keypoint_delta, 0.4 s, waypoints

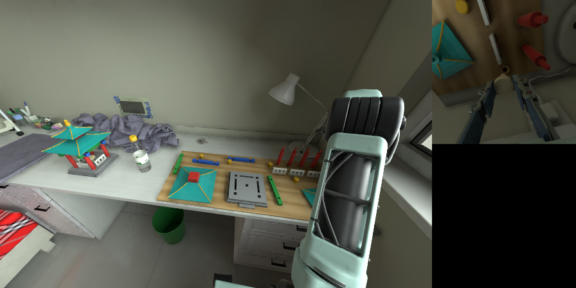R 547 471 486, 20 98 -4, 15 1 99, 36. Base. Camera 589, 0 59 80, 100 0 0

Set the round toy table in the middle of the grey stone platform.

R337484477501500509498500490 B500500500
